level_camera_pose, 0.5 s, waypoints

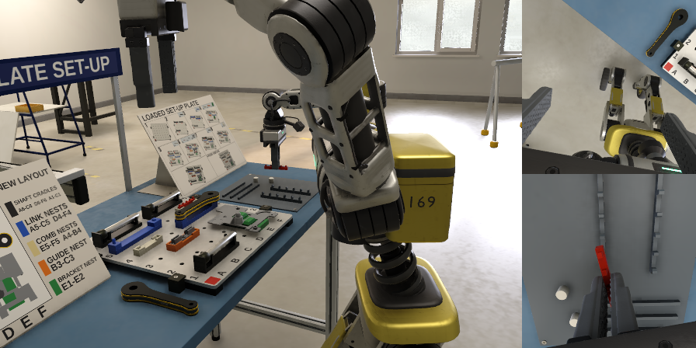R 30 448 1443, 0 100 1, -27 1 -96, 6. L -143 90 649, 0 100 0, 6 0 100, 110. Base. Camera 1403, -1 31 95, 100 4 0
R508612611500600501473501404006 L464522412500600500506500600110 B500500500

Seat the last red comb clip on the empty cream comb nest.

R476612570500600500526500403000
